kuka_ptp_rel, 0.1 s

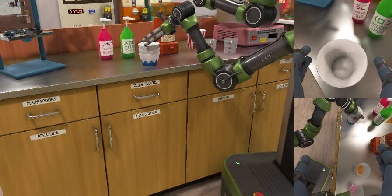R joints 56 97 143 -32 91 -21, 247 -211 1178, 65 11 -76, 44 -86 25, 126, tips 0 -75 146, 12 74 147, -12 74 147. L joints -34 46 103 30 -94 95, 635 -193 977, 74 -29 -60, -42 -91 -8, 123, tips 0 71 146, 12 -70 147, -12 -70 147. Torso joints 335. Camera 717 1105 1184, -4 -93 -37, -100 5 -4

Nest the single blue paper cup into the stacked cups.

L: PTP_REL {A1 -0.32, A2 0.68, A3 2.07, A4 -0.06, A5 -2.33, A6 1.50}
L: GRIP(123.2)
